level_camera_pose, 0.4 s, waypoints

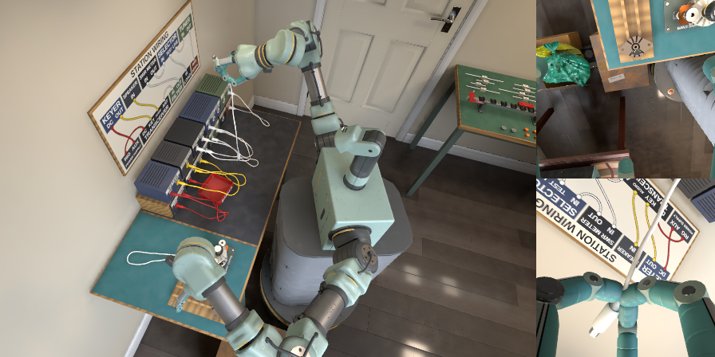R -113 618 800, -81 53 25, -20 15 -97, 0, tips 0 -11 133, 2 1 131, -5 5 131. L -117 880 226, 0 100 0, -5 0 100, 142, tips 0 82 147, 71 -41 147, -71 -41 147. Base. Camera 1190, 4 83 56, 100 -5 0
R472654450419553525480515403000t500500500i500500500m500500500 L471720306500600500495500600142t500500500i500500500m500500500 B500500500

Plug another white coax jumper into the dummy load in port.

R492655472410535527477516404000t500512491i485492487m512491488 L471720307
